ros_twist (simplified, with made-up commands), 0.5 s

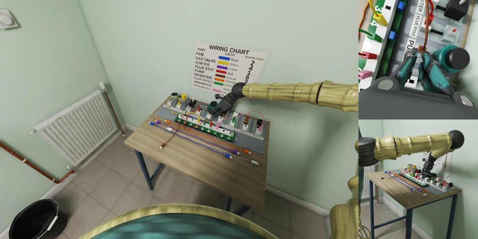R 854 -214 60, 19 43 -89, 90 -43 -2, 15. Base. Camera 133 1 685, 72 2 -69, 3 -100 0

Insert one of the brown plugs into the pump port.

twist: {linear: {x: 0.000, y: 0.001, z: -0.010}, angular: {x: 0.00, y: 0.00, z: 0.00}}
gripper: {position: 0.008}
cmd_vel: {linear: {x: 0.000, y: 0.000}, angular: {z: 0.000}}
